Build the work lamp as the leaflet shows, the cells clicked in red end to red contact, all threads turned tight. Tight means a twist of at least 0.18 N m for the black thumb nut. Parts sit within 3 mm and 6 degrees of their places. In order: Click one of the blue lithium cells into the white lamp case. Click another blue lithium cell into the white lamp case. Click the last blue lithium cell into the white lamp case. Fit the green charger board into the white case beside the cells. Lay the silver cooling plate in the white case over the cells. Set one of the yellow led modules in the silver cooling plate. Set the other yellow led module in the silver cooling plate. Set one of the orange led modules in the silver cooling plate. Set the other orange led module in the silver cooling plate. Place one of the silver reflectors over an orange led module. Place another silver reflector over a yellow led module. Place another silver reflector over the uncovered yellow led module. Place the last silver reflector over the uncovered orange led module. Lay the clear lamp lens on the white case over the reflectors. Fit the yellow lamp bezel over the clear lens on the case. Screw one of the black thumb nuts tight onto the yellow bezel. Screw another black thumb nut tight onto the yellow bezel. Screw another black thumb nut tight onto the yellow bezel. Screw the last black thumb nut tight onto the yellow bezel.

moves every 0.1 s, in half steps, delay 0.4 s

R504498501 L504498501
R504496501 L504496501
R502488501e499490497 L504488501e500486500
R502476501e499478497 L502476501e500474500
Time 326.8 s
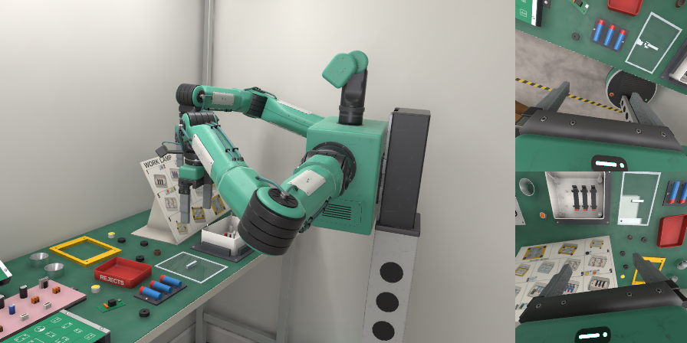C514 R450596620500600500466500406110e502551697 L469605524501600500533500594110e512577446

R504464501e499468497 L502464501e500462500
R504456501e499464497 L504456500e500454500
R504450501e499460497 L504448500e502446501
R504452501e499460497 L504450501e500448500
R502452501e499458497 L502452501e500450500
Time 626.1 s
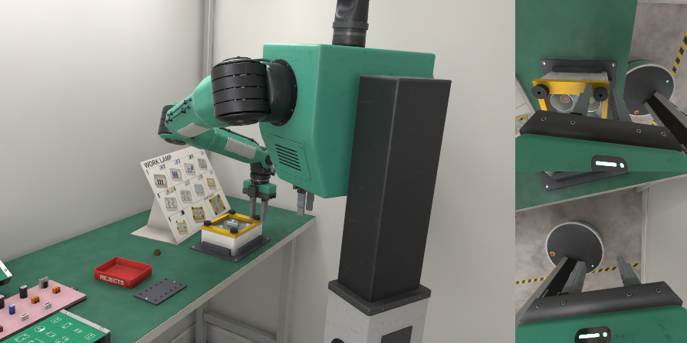C514 R544623592500600500550500587056e624556638 L511644629501600499589499455034e450555567

L501498496500386500500
L501498496500386500500e503514497
L500498496500388500500
L498496499502388501500
L501498498502386501500e505518493
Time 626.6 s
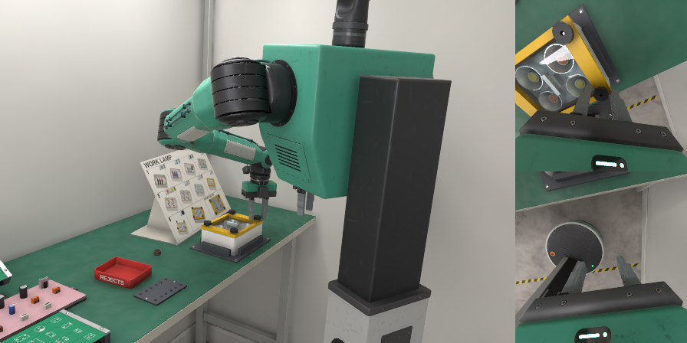C514 R544623592500600500550500587056e624556638 L511644629501600499584500554034e449559565

L500500496500394500500
L499498497500432500500
hold
hold
hold
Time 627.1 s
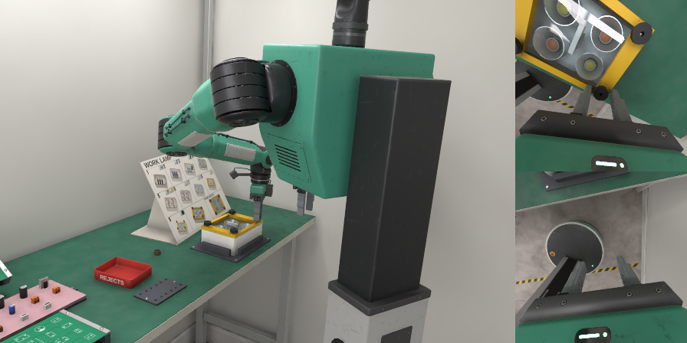C514 R544623592500600500550500587056e624556638 L511644629501600499499501600034e449564563

L499498497500500500500
L499498497500508500466
L499498497500546500500
L501498498500588500500e503482510
L501498498500608500500
L501498498500612500500e503480510
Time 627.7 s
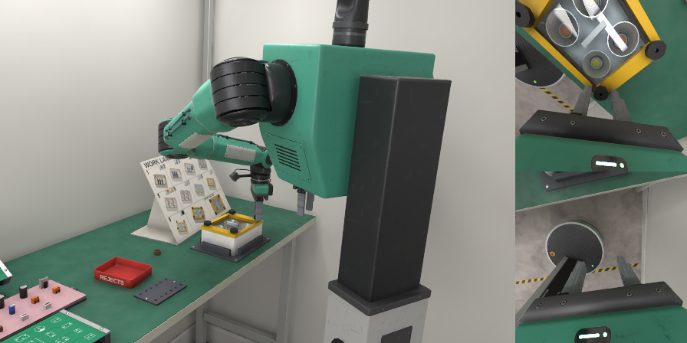C514 R544623592500600500550500587056e624556638 L511644629501600499490501599026e449564563

L501498498500614500500
L501498498500614500500e502482507
L501498498501614498500
L501498498500614500500e503484508
L501498498500614500500
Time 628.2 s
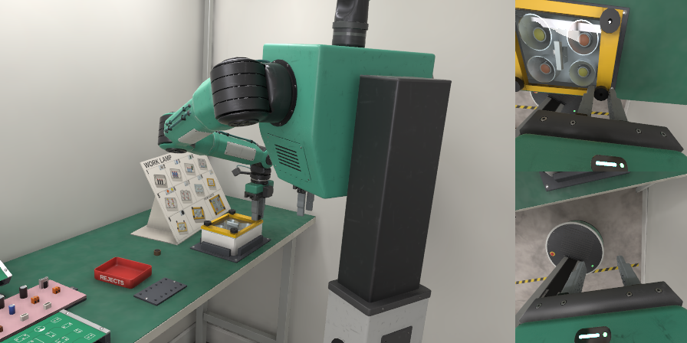C514 R544623592500600500550500587056e624556638 L511644629500600499573500569024e449560565

L501498498498614499500
L501498498498614499500e504486506
L501498498501614498500
L501498498501612498500
L501498496501614498500e502490505
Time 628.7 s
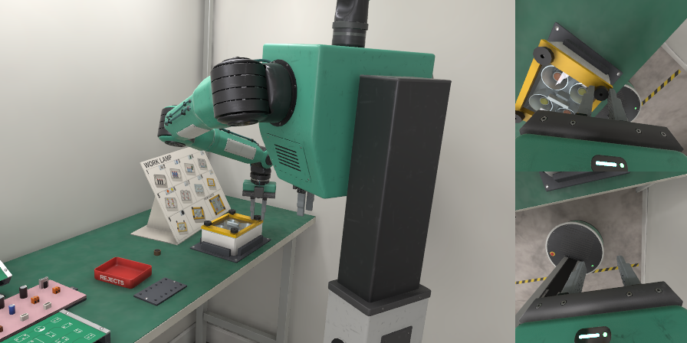C514 R544623592500600500550500587056e624556638 L511644629500600499596500472024e450556567

L501498496498614499500
L501498496498614499500
L501498496498614499500e505492504
L501498496499612497500
L501498496498612499500e505492504
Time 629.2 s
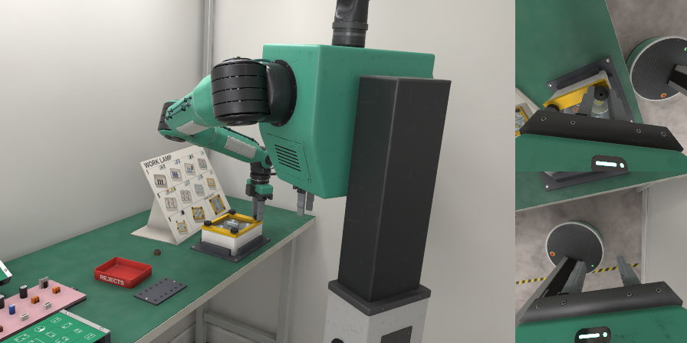C514 R544623592500600500550500587056e624556638 L511644629500600499525499403024e450552568

L501498496498614499500
L501498496498614499500e505494504
L500498496498614499500
L500498496500614500500e505494504
L500498496500614500500
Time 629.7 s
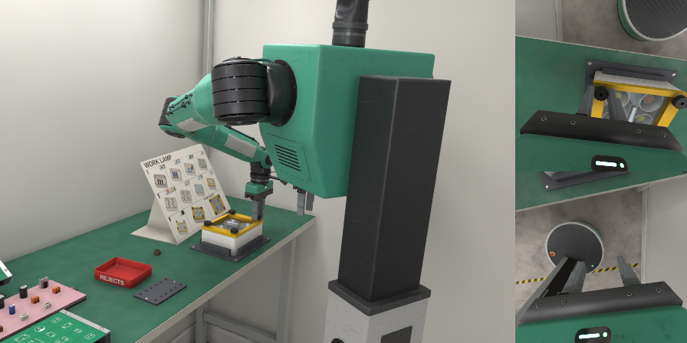C514 R544623592500600500550500587056e624556638 L511644629500600499430500429024e450550569

L500498496500614500500
L500498496500608500500e505496504
L500498496500568500500
L500498496500526500500
hold
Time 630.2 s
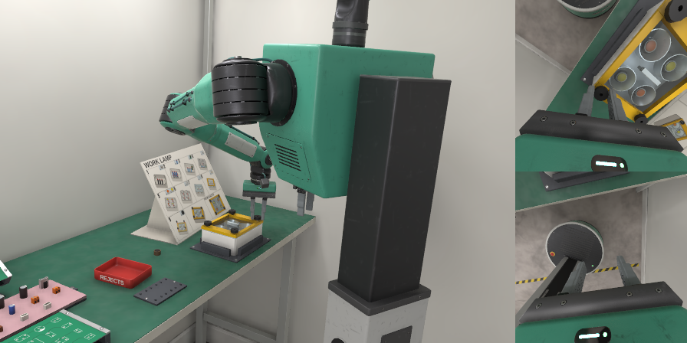C514 R544623592500600500550500587056e624556638 L511644629501600499403501524024e451549570

hold
L500498496500452500510
L500498496500406500509e501508498
L500498496500386500500
L498498499500384500500
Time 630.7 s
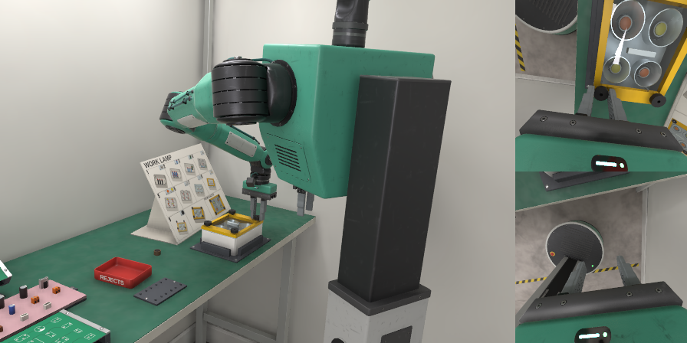C514 R544623592500600500550500587056e624556638 L511644629501600499415501552024e451548570

L498500499500386500500e503508499
L499498497500386500500
L499496497499386502500
L499498497499386502500e501510496
L499498497502386501500
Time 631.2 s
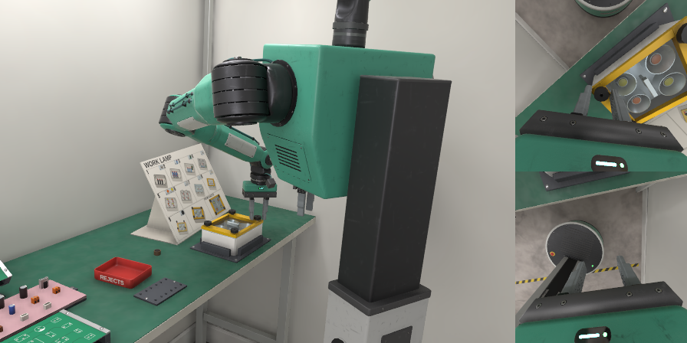C514 R544623592500600500550500587056e624556638 L511644629501600499408501461033e451550569

L499498497502386501500e501508498
L500498496500386500500
L499498497500386500500
L499498497500386500500e501512496
L499498497500386500500
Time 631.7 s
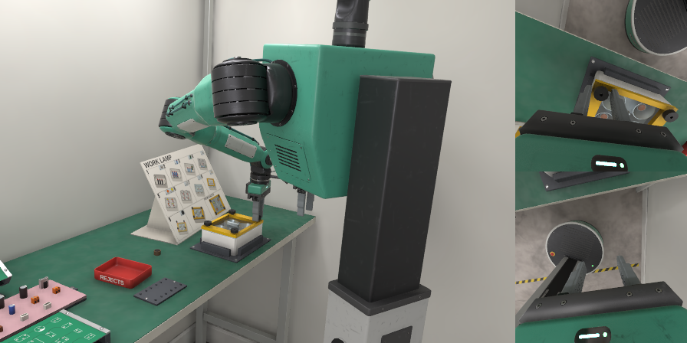C514 R544623592500600500550500587056e624556638 L511644629500600499487499401033e450552568

L500498496500384500500e501510498
L500500496500386500500
L498496499502388501500
L499498497502386501500e503514497
L500498496500386500500
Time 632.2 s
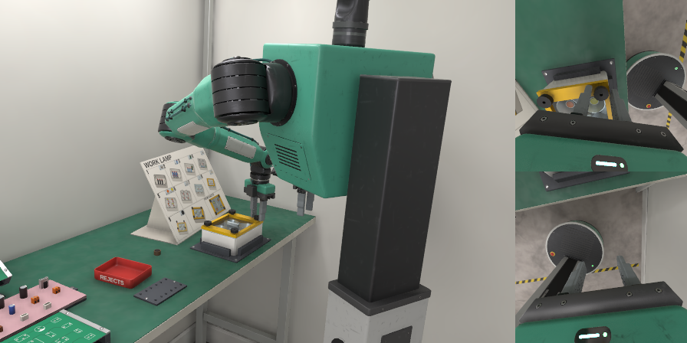C514 R544623592500600500550500587056e624556638 L511644629501600499579499439033e450554567

L501498496500386500500
L499498497500386500500e503514497
L501498498500386500500
L499498497500386500500
L500500496500386500500e503520493
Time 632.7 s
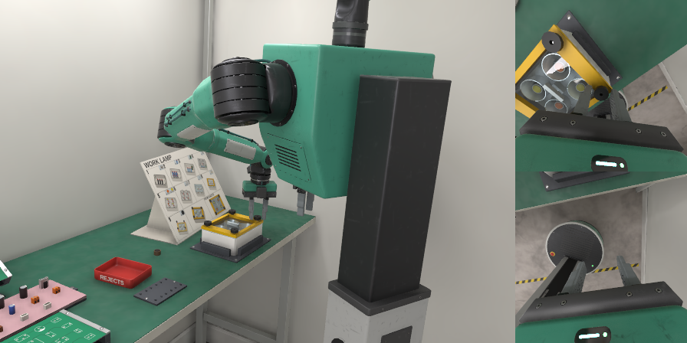C514 R544623592500600500550500587056e624556638 L511644629501600499596500527033e449557566

L499498497502388501500
L499498497501394503500
L499498497500432500500
L501498498500474500500e504500501
hold
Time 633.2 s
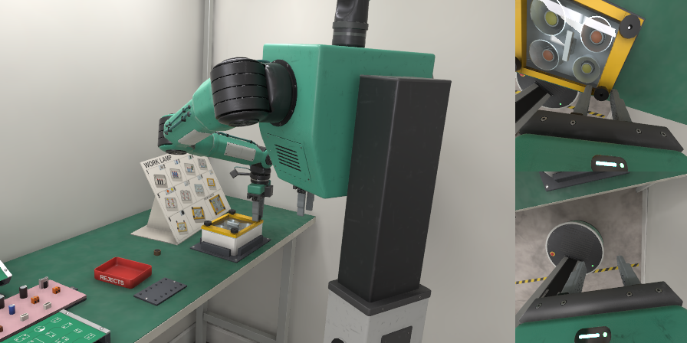C514 R544623592500600500550500587056e624556638 L511644629501600499515501599033e449562564

hold
L499498497500548500467
L499498497501594498500
L501496498501612498500e500480511
L501496498500614500500
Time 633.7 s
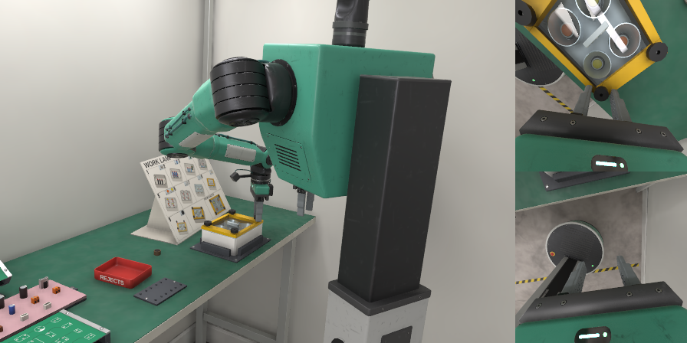C514 R544623592500600500550500587056e624556638 L511644629500600499485501599033e450564563

L501496498500614500500
L499498497500614500500e503482508
L500498496500614500500
L500498496500616500500
L500498496498614499500e503486508
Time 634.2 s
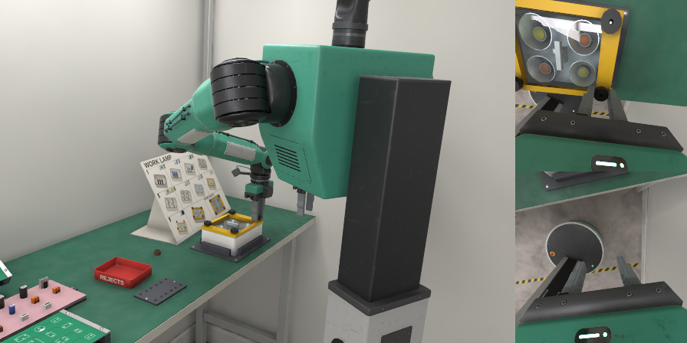C514 R544623592500600500550500587056e624556638 L511644629500600499572500570024e449560565

L500498496498614499500
L500498496498614499500
L499498497498614499500e506488507
L499498497498614499500
L499498497498614499500
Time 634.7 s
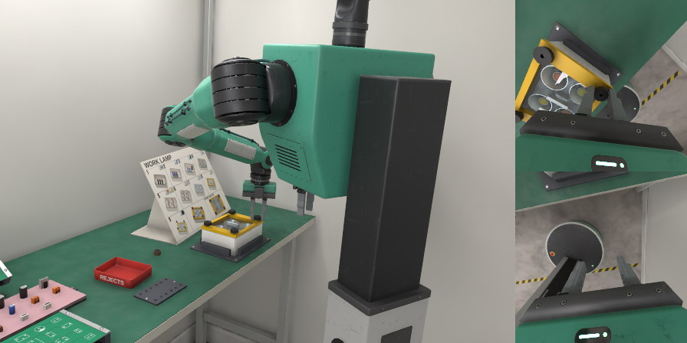C514 R544623592500600500550500587056e624556638 L511644629500600499596500474024e450555567

L499498497498614499500e506488507
L499498497498614499500
L499498497498616499500
L499498497498614499500e505494504
L499498497498614499500
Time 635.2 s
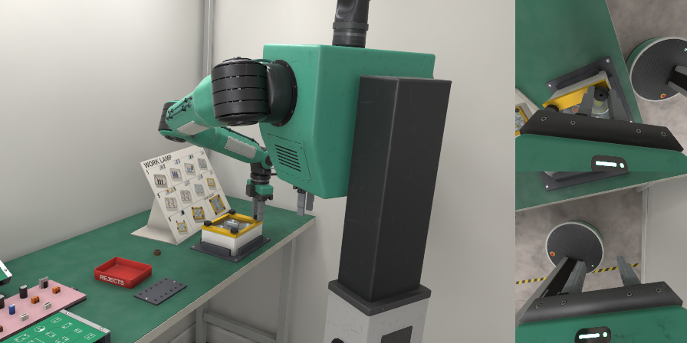C514 R544623592500600500550500587056e624556638 L511644629500600500526499404024e450552568

L499498497500616500500
L499498497500614500500e505494504
L499498497500614500500
L499498497500614500500
L499498497500614500500e505494504
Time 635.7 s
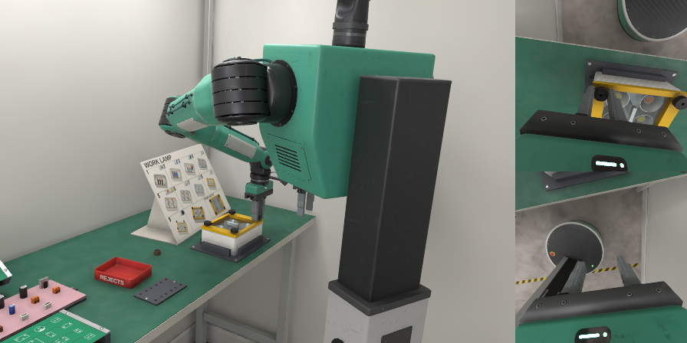C514 R544623592500600500550500587056e624556638 L511645629501600499429500429024e450551569

L499498497500614500500
L499498497500606500500
L501498498500568500500
L501498498500528500500
hold
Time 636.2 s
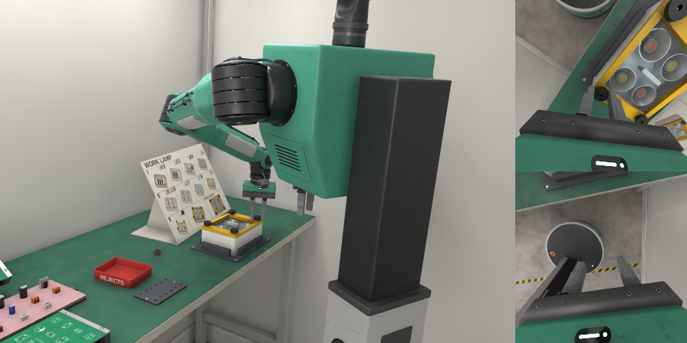C514 R544623592500600500550500587056e624556638 L511645629501600499403501525024e451548570

hold
L500498496500456500510e505498504
L500498496500412500509
L499498497500394500500
L499498497500394500500e503508499
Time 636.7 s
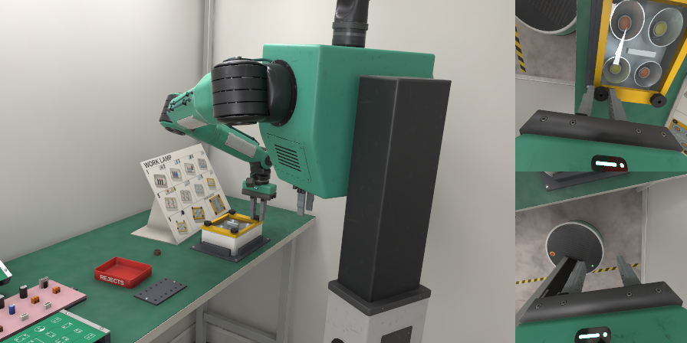C514 R544623592500600500550500587056e624556638 L511645629501600499415501553024e451549570

L499496497500394500500
L501496498500394500500
L499498497500392500500e504508501
L500498496499394502500
L500498496499394502500
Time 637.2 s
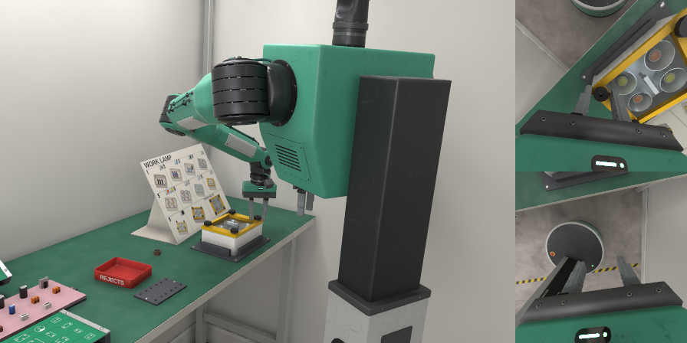C514 R544623592500600500550500587056e624556638 L511644629501600499405500468033e451549569

L500498496500394500500e500514496
L499498497502392501500
L499498497502392501500e501508498
L499500497500394500500
L499498497500394500500
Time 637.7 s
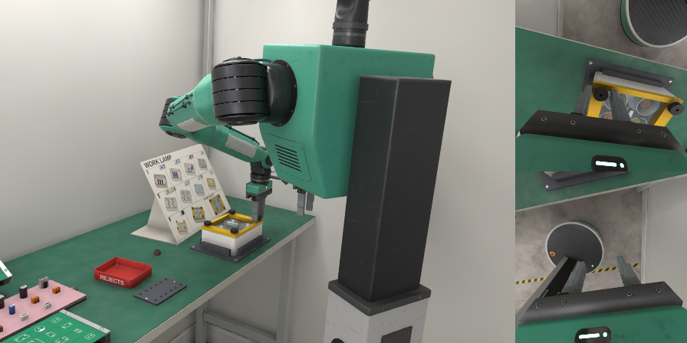C514 R544623592500600500550500587056e624556638 L511644629501600499473499404033e450551569

L499498497500392500500e503510499
L499498497500392500500
L501498498500394500500
L500498496500394500500e501514496
L499498497502394501500
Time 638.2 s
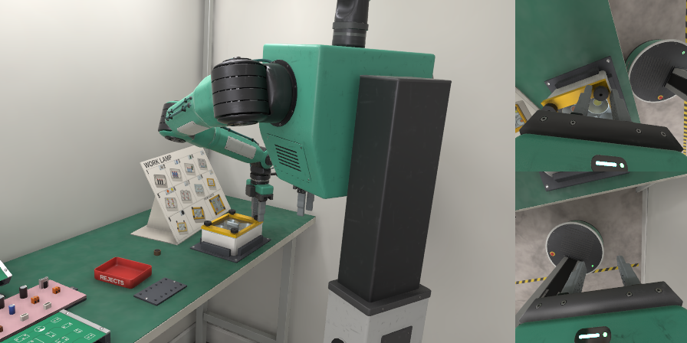C514 R544623592500600500550500587056e624556638 L511644629501600499557499418033e450554568

L499498497502394501500
L501498496500394500500e503514497
L499498497500394500500
L499498497500394500500
L499498497500392500500e503512497
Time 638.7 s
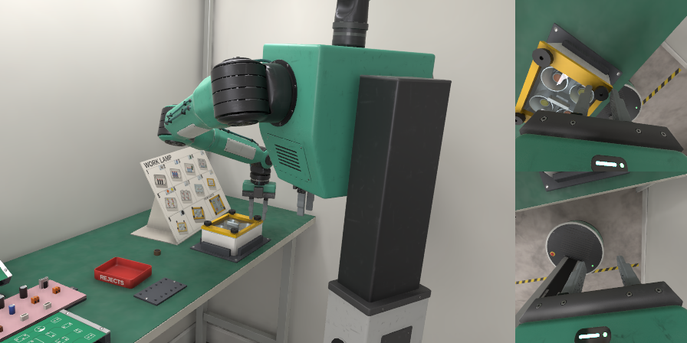C514 R544623592500600500550500587056e624556638 L511644629501600499599499510033e449557566

L501498498500392500500
L501496498502394501500
L500498496500394500500
L499498497500400500500e504516495
L499500497499438502500
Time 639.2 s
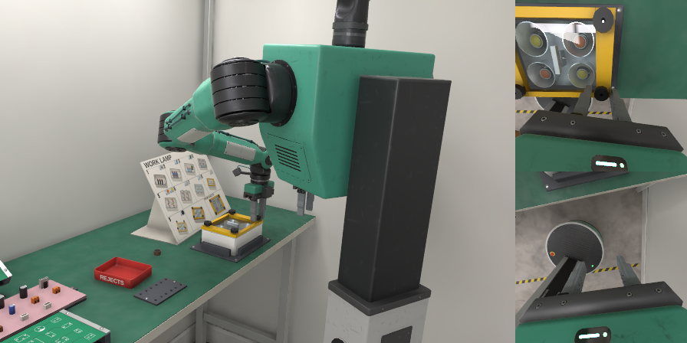C514 R544623592500600500550500587056e624556638 L511644630501600499547501588033e449560565

L499498497502476501500
hold
hold
L501498498500544500467
L501498498500588500500
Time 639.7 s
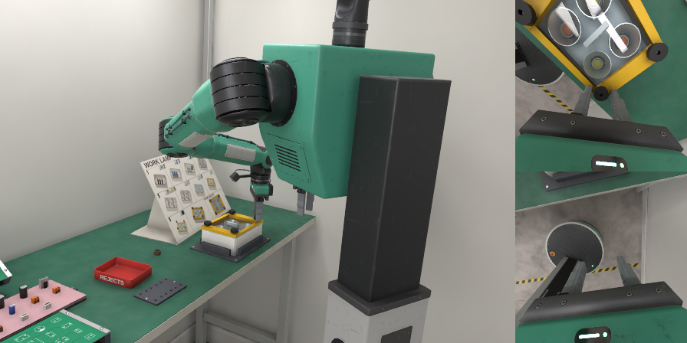C514 R544623592500600500550500587056e624556638 L511644629500600499483501598033e450563564

L501498498500606500500e503480510
L499498497500606500500
L499498497500606500500
L499498497500608500500e503482510
L499498497498606499500
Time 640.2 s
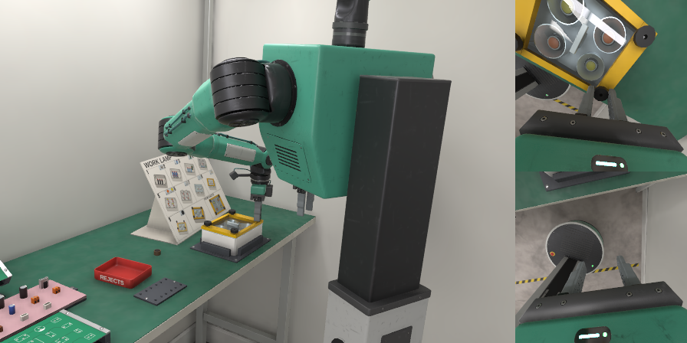C514 R544623592500600500550500587056e624556638 L511644629500600499531500595024e449561564

L499498497498606499500
L499498497500606500500
L499498497500606500500e502486505
L499498497500606500500
L499498497500606500500
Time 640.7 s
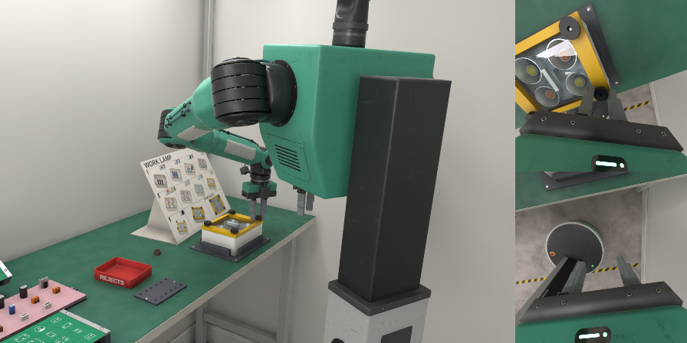C514 R544623592500600500550500587056e624556638 L511644629501600499596500528024e449557566

L499498497500608500500e504488506
L499498497498606499500
L499498497498606499500
L500498496500606500500e504490506
L500498496498606499500
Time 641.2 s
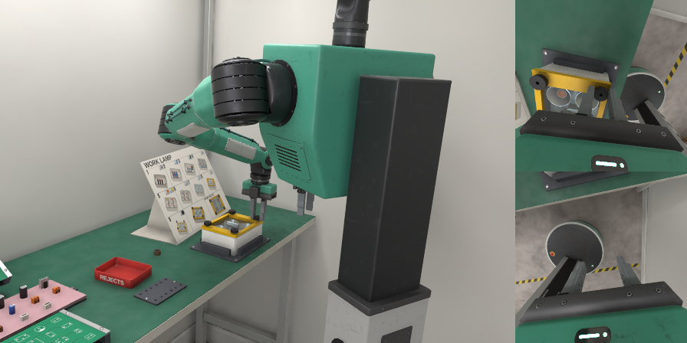C514 R544623592500600500550500587056e624556638 L511645629500600499577499436024e450554567

L500498496498608499500
L499498497498608499500e505494504
L499498497498608499500
L499498497500606500500
L499498497500606500500e505492504
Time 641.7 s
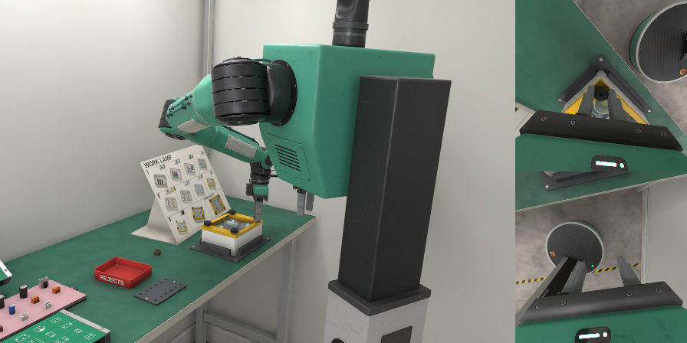C514 R544623592500600500550500587056e624556638 L511645629500600499491500400024e450552568

L499498497500606500500
L499498497500606500500
L499498497500608500500e505496504
L499498497500608500500
L499498497500608500500
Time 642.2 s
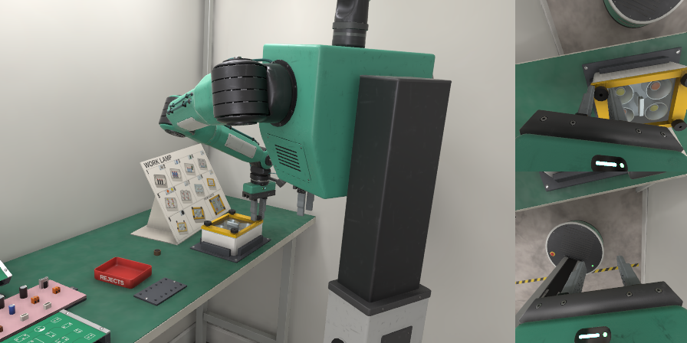C514 R544623592500600500550500587056e624556638 L511645629501600499412500452024e451549569

L499498497500600500500e507496505
L499498497500564500500
hold
hold
L499498497500500500500
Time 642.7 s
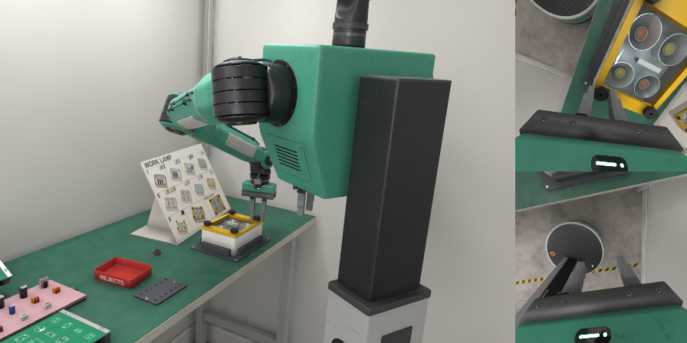C514 R544623592500600500550500587056e624556638 L511645629501600499410501544024e451548570

hold
L501498498500492500510
L501498496500456500509
L500498496500418500500
L497498497500398500500e502506501
L499498497500394500500
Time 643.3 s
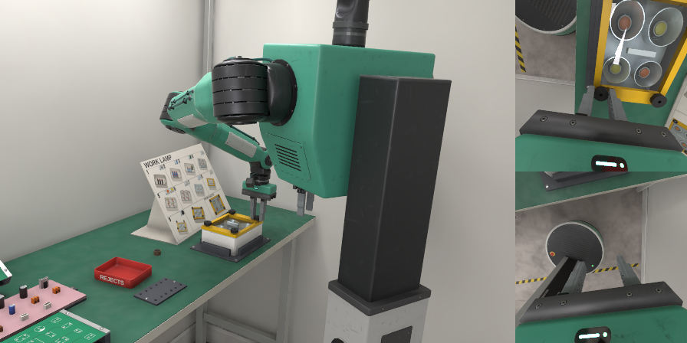C514 R544623592500600500550500587056e624556638 L511645629501600500414501551034e451548570

L501496498500392500500
L501498496500392500500e503508499
L499498497500394500500
L499498497499392502500
L499498497499392502500e503508499
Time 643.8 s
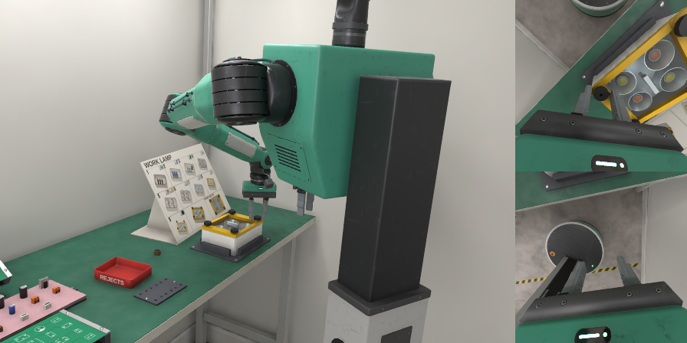C514 R544623592500600500550500587056e624556638 L511645629501600499405500468033e451550569

L501498496502392501500
L501498498502394501500
L500498496500392500500e500510496
L499498497500392500500
L499498497500394500500e503508499
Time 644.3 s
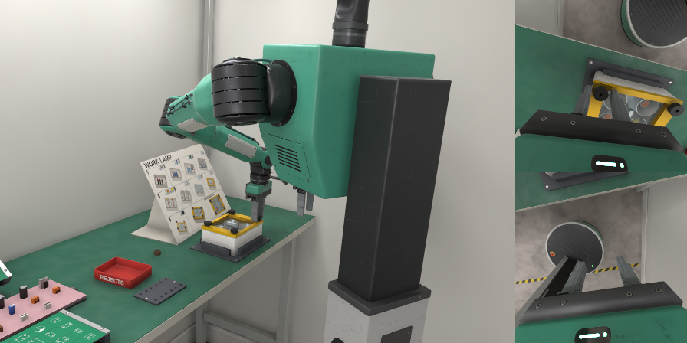C514 R544623592500600500550500587056e624556638 L511645629500600499474499403033e450551569

L499500497500394500500
L499498497502394501500
L500498496500392500500e500512496
L499498497500392500500
L498496499500392500500
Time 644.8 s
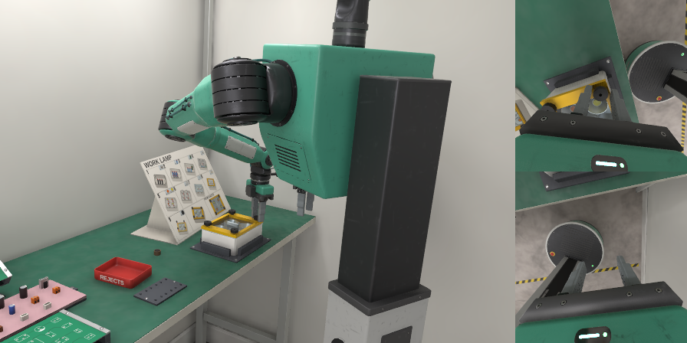C514 R544623592500600500550500587056e624556638 L511645629501600499565499424033e450553568

L499498497500392500500e501514496
L500498496500392500500
L500498496502392501500
L499498497501392503500e504514495
L501498498500394500500
